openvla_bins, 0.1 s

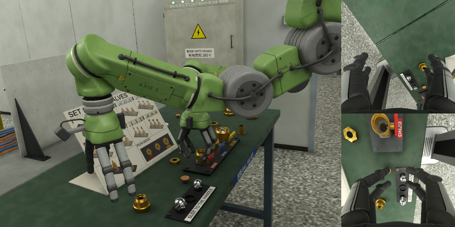R 87 127 1021, 8 95 30, 87 8 -48, 34, tips 19 -25 146, 18 25 146, -18 25 147, -18 -25 146. L -130 137 675, 7 95 29, -51 -21 83, 126, tips 18 74 147, 18 -74 147, -18 -74 147, -18 74 147. Base. Camera 532, -8 -95 -29

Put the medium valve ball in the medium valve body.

119 137 109 128 128 128 68 128 128 128 128 128 128 128 128 128 128 128 128 128 128 128 128 128 128 255 128 128 128 128 128 128 128 128 128 128 128 128 128 128 128
